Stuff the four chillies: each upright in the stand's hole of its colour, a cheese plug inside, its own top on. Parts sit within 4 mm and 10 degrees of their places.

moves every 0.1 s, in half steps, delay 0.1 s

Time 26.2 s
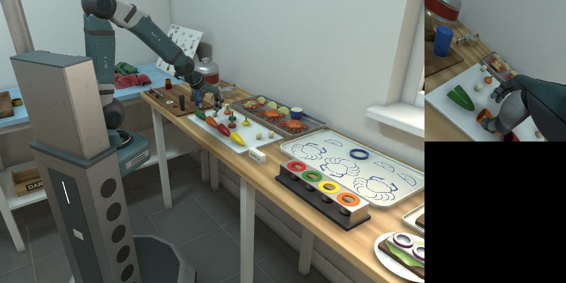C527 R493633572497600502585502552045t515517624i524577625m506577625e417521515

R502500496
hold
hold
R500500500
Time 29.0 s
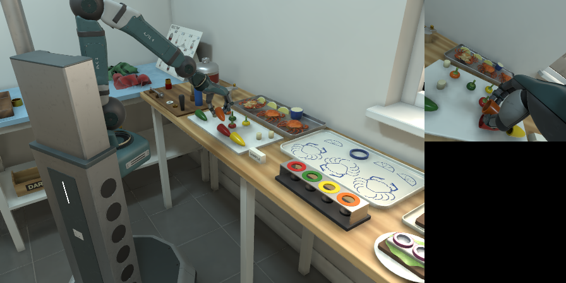C527 R504624552505598517598493516029t515524624i524568626m507568625e409521510

R541490426515536494500
R541492426515536494500
R541492426515534492500
R541492426515534492500t502504499
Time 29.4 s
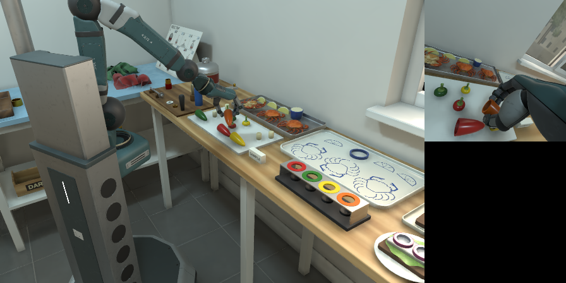C527 R513622538514596526599488490029t515524624i524568626m507568625e409521510

R541494426515534492500
R541494424515534490500
R539496424516534488500
R539496424518534488500
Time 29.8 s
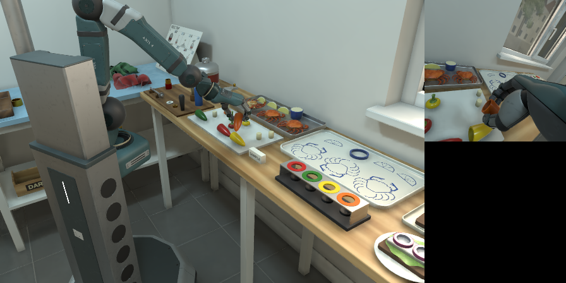C527 R520621526526592531594485468029t516524624i524568626m507568625e412521511

R541498424518532488500
R541498424516532486500
R541498422518532484500
R541498422518530484500
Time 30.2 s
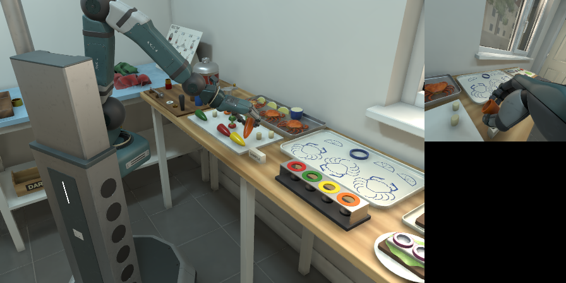C527 R529620511541584535582482446029t516524624i524568626m507568625e418521510

R542498420518530484500
R544500419518530484500t499504499
R546500417518530482500
R546500417518528480500
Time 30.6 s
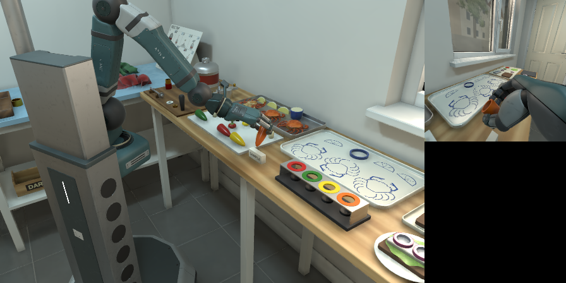C527 R539619496558574535567482428029t516524624i524568626m507568625e427523507

R546500417519528478500
R547500413519526478500
R549502411519526478500
R551502407521524476500
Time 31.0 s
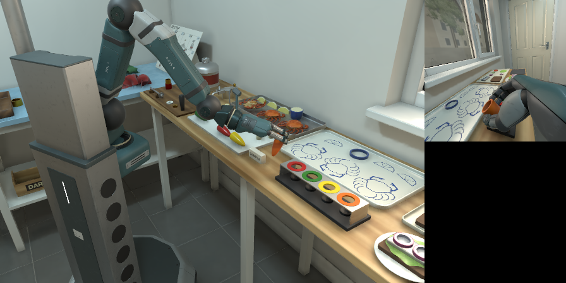C527 R549618479574559532549485414029t515524624i524568626m507568625e439526502

R553504406521524476500
R554504402519522476500
R554504402519520476500
R556504402517520474500
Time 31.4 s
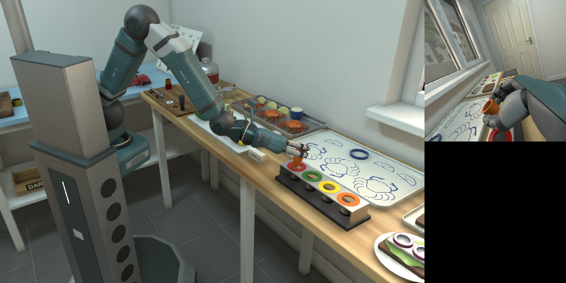C527 R562618458588539526531492405029t515524624i524568626m507568625e454535492

R556504402517518474500
R556504402517516476500t501505500
R554502404515514478500
R551504411512512481500
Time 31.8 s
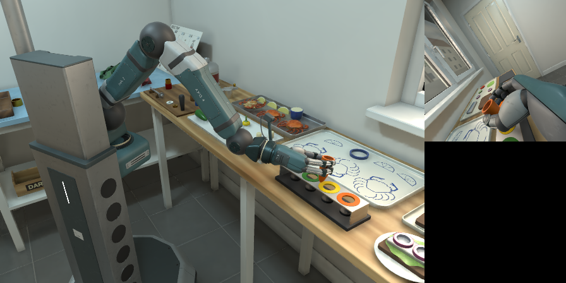C527 R573618440595523520521499402029t515524624i524568626m507568625e462544485

R543504425510510485500
R533502441507508489500
R519500462505504493500
R506500483
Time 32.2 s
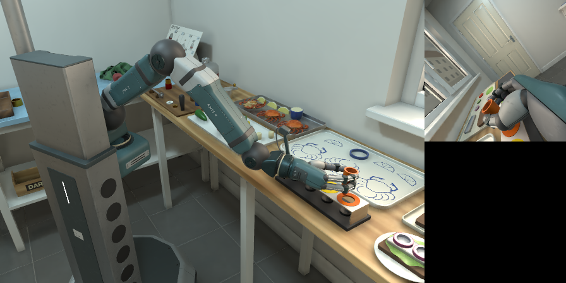C527 R582619426598512515515504401029t515524624i524568626m507568625e469555478

hold
hold
hold
R498522498500500496500
R496544498501502492500
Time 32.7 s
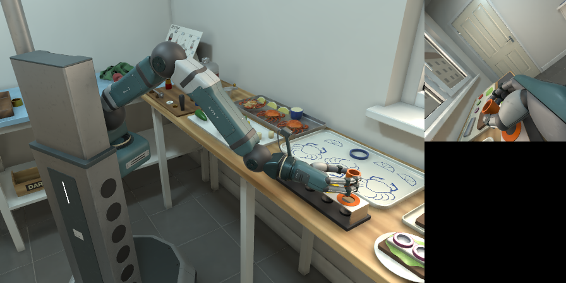C527 R582619425598511515514504401029t515524624i524568626m507568625e469555477

R498556498
R500546500
R500532500
R500522500
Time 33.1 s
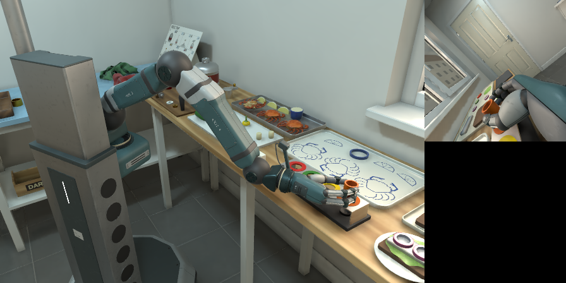C527 R582628425599508514514504401029t515524624i524568626m507568625e473562475

hold
hold
hold
hold
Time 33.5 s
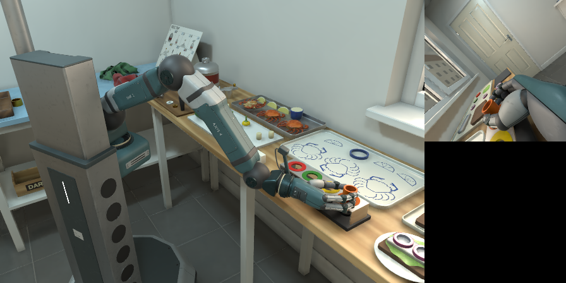C527 R582631425599508514514504401029t515524624i524568626m507568625e474563474

Rt501503499i500498499m500499500
Rt500501500i500499500
Rt500499500i500501500m500501500
R498498502t500497500i500503500m500503500
R498494502t500495500i500505500m500506500
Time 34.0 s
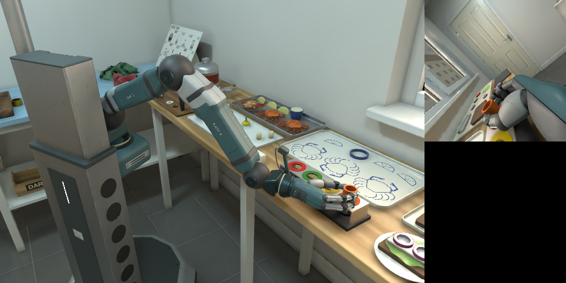C527 R582631425599508514514504401030t515523625i524568626m507568625e474563475

R500486502500500500500t500492500i500509500m500508500
R500468504498500504500t500495500i500507500
R493448511493498511500i500504500
R480436532484496518500
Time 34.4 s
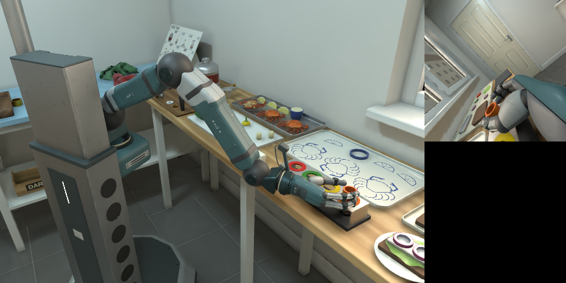C527 R581628425599509514514503401044t515517625i524576626m507576625e473561475

R468440553479492524500
R462458566477490527500
R459472572477488527500
R459484572477486527500
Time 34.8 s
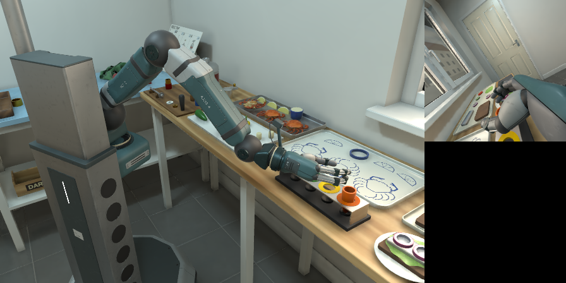C527 R575617434595526517519493402046t515516624i524577626m507577625e464547482

R462490570475486527500
R464496568475484525500
R466500566477484525500
R468500565477482525500
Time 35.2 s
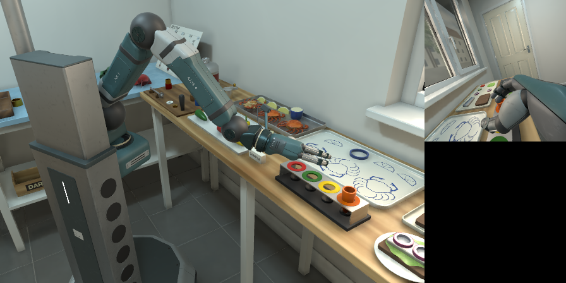C527 R567615448587546519531481407046t515516624i524577626m507577625e455537489

R468502563477482525500
R469504561477480523500
R469504561477480523500
R469504559477480523500
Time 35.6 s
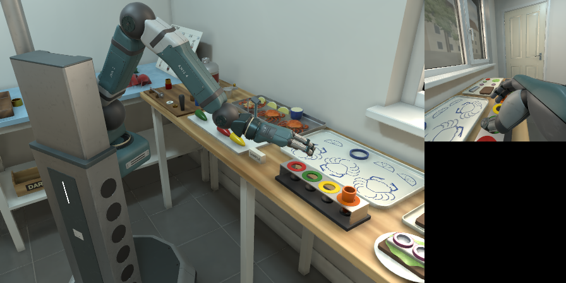C527 R559617460574564520546473416046t515516624i524577626m507577625e447531495

R471506559477478521500
R471508557477478521500
R473508557477476521500
R471508557477476521500
